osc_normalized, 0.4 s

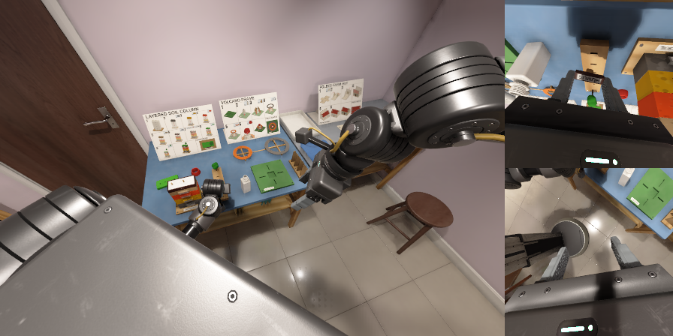R 373 34 482, -3 33 -94, 100 8 0, 74. L 457 398 103, 42 27 -86, -54 84 0, 49. Base. Head 28 50. Camera 118 36 840, 57 30 -77, 47 -88 0

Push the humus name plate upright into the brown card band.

[0.000, 0.000, 0.000, 0.000, 0.000, 0.000, -0.35, -0.150, -0.112, 0.119, 0.207, -0.365, -0.145, 0.13, 0.000, 0.000, 0.000, 0.000, 0.000]
